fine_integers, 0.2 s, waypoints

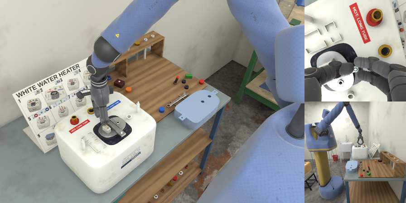R 674 99 238, 0 0 -100, 92 -39 0, 3, tips 0 -14 158, 15 7 158, -15 15 161. Base. Camera -12 527 1113, 50 -52 -70, -67 -74 7
67369,9940,23751,-26183,-17356,-61,278,0,-1424,15832,1517,679,15798,-1517,1530,16056,0,0,0

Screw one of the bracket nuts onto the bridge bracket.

67699,9767,23735,-29364,-11149,-49,0,0,-949,15549,1517,644,15780,-1517,731,15756,13,-20,0
